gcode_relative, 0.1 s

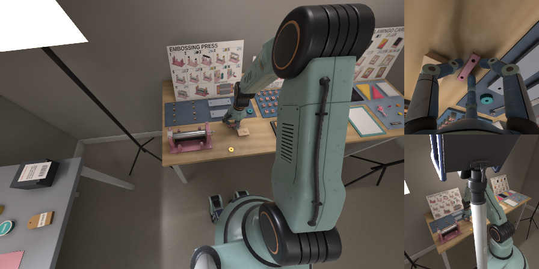R 445 -33 17, -1 0 -100, 100 4 -1, 35, tips 0 -26 147, 22 13 147, -22 12 147. Base. Camera 37 201 694, 47 -7 -88, -14 -99 0

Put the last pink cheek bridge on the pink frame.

G91 G1 X0.1 Y-0.1 Z-2.6 A0.0 B0.0 C0.0 S34.8
